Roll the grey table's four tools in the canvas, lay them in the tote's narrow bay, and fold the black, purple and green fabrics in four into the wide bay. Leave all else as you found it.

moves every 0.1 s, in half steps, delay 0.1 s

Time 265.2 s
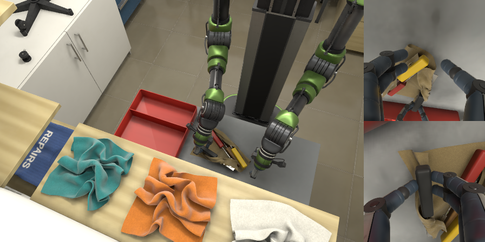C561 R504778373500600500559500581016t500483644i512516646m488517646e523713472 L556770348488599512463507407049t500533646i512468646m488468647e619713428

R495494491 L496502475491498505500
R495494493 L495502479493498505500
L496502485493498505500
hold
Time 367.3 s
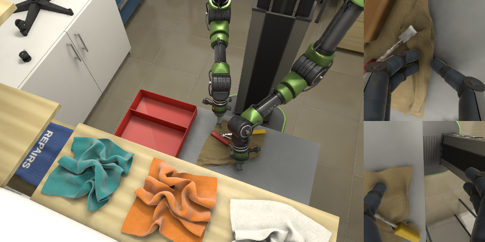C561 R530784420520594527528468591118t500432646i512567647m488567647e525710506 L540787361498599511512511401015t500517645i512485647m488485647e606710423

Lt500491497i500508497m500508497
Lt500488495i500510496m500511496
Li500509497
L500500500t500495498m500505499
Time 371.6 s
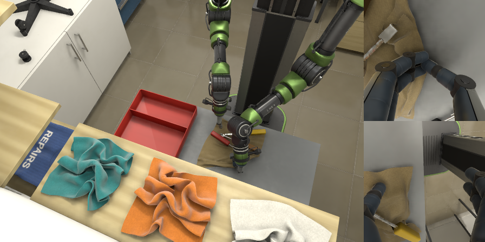C561 R530784420520594527528468591118t500432645i512567647m488567647e525710506 L541788356500600500512500401000t500504643i512497645m488497645e606710423

L500504500
L500508500
L500506498
L503504494
L505502491
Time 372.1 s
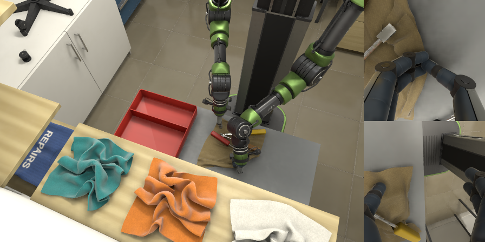C561 R530784420520594527528468591118t500432645i512567647m488567647e525710506 L541789356500600500512500401000t500504643i512497645m488497645e605710423

L506500487
L504500484
L504500484
L502500484
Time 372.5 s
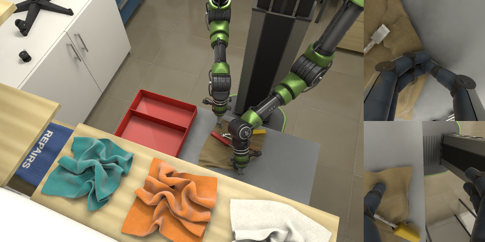C561 R530784420520594527528468591118t500432645i512567647m488567647e525710506 L542789354500600500512500401000t500504643i512497645m488497645e605709422

L504500484
L504500484
Rt500498500 L504500486
L504500488
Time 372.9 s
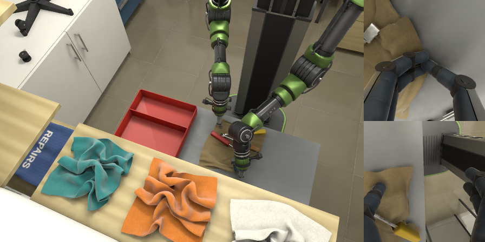C561 R530784420520594527528468591118t500432645i512567647m488567647e525710506 L542789351500600500512500401000t500504643i512497645m488497645e604709420

L503500492
hold
Rt500497499
hold
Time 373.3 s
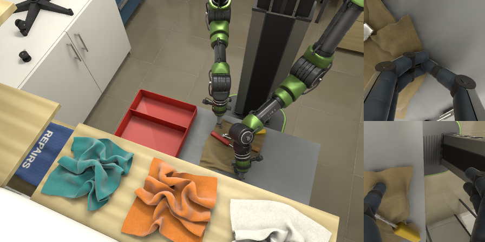C561 R530783420520594526528469591118t500432646i512567647m488567647e525710506 L542789349500600500512500401000t500504643i512497645m488497645e604709420

hold
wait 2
L502494500
L504490501
L507484505
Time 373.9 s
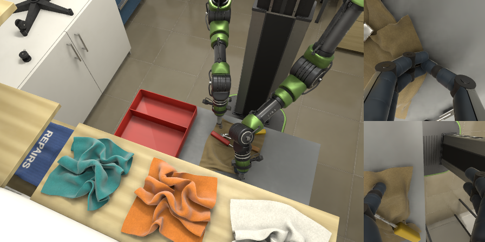C561 R530784420520594526528469591118t500432646i512567647m488567647e525710506 L542789349500600500512500401000t500504643i512497645m488497645e604709420

Rt500497499 L513484510
L518488515
L520492515
L522496515
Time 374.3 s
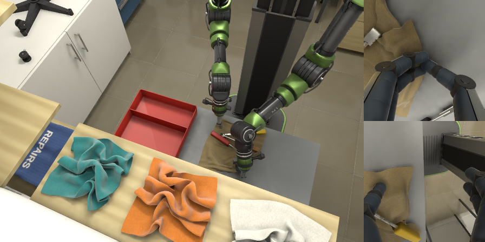C561 R530784420520594526528469591118t500432646i512567647m488567647e525710506 L544786350500600500512500401000t500504643i512497645m488497645e606710422

Rt500498499 L522498515
L518506513
L515514510
L507518505t500495498i500504498m500504498
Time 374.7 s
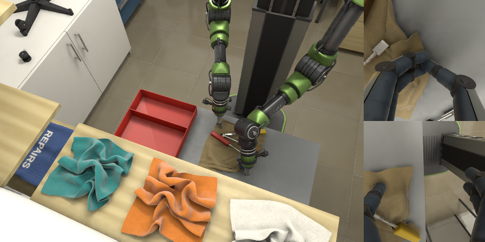C561 R530784420520594527528468591118t500432645i512567647m488567647e525710506 L548786353500600500512500401000t500504643i512497645m488497645e610711425

L504516503t500501501i500500501m500499501
L501510496500504500500t500502501i500499501
L501504492500510500500t500497499i500503499m500503499
L502500486500516500500t500492496i500507497m500507497
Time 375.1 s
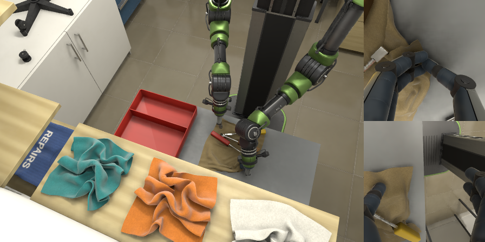C561 R530784420520594527528468591118t500432645i512567647m488567647e525710506 L549789353500600500512500401000t500505644i512496646m488496646e610711425

L501500482500520500500t500490495i500508496m500508496
L501500478500522500500
L501500478500522500500t500492496
L501500478500522502500
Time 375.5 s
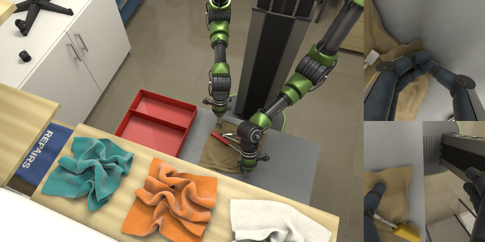C561 R530784420520594527528468591118t500432645i512567647m488567647e525710506 L549789350500600500501500400000t500503643i512498645m488498645e610711424

L499500478500522502500
L499500478500522500500
L499500478498520500500
L499500478500520500500
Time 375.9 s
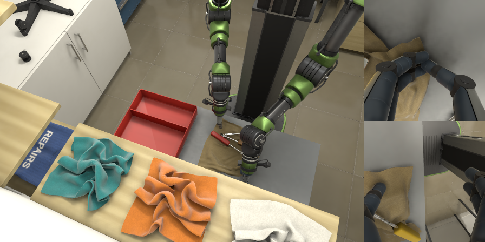C561 R530784420520594527528468591118t500432645i512567647m488567647e525710506 L548789346500600500487500401000t500503643i512498645m488498645e610710422

L499500478500520500500
Rt500498500 L499500480500520500500
L497500477500520502500
L497500479500520502500
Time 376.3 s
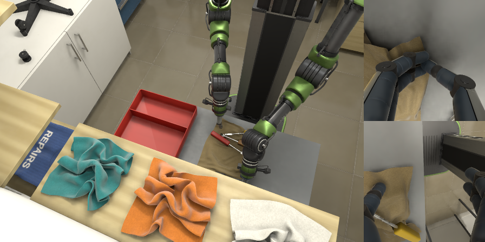C561 R530784420520594527528468591118t500432645i512567647m488567647e525710506 L548789342500600500475500403000t500503643i512498645m488498645e609710420

L497500479500520500500
L498498484498516500500
L500498486498512500500
Lm500506497
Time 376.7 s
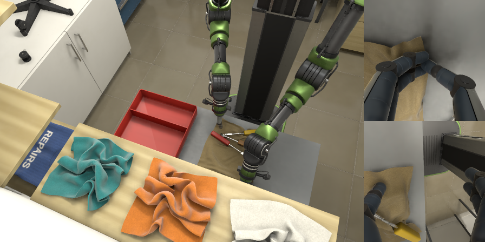C561 R530784420520594526528468591118t500432646i512567647m488567647e525710506 L547789338500600500463500407000t500503643i512498645m488498645e608709417

hold
L500500500
hold
hold
L500500498
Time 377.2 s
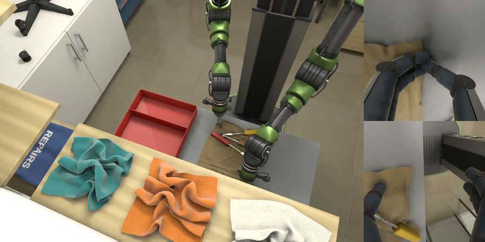C561 R530784420520594526528468591118t500432646i512567647m488567647e525710506 L547789337500600499461500408000t500503643i512498645m488498645e608709417

Rt500497499 L499500494
L498498490
L498498488
L498500488
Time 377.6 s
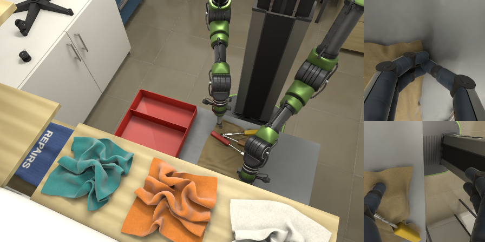C561 R530784420520594527528468591118t500432645i512567647m488567647e525710506 L547789336500600499461500408000t500503643i512498645m488498645e607709416

L498500490
hold
hold
hold
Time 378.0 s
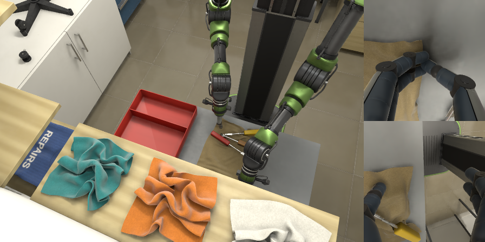C561 R530784420520594527528468591118t500432645i512567647m488567647e525710506 L546789334500600499461500408000t500503643i512498645m488498645e606708414

R502498502t500503500i500496500m500496500 L502490500t500493497
R502490502t500512500i500488500m500488500 L502482500500498500500t500500499i500499499m500499499
R502480502i500488500m500488500 L504470501500496500500t500515502i500485502m500485502
R500470500502500498500t500512500i500489500m500489500 L506462503t500522503i500479502m500479502
R500466500t500512500i500488500m500488500 L509458507500494502500i500478502m500478502
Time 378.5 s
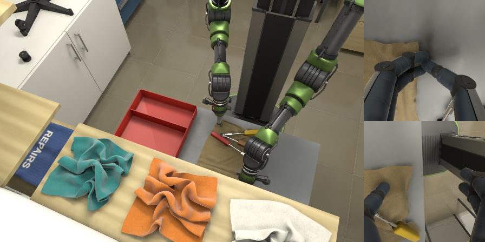C561 R530782420521594528527467590100t500441646i512557647m488558647e525710506 L546787334500600500462500408000t500506643i512495645m488495645e607708415

R500464498500502502500t500512500i500488500m500488500 L514458512502492502500t500515501i500485500m500485500
R501466492497504504500t500512500i500488500m500488500 L521466519502490502500m500492500
R502470486495506505500t500512500i500488500m500488500 L525472522502492500500i500496500
R501474482493508505500t500512500i500488500m500488500 L529478524502492502500
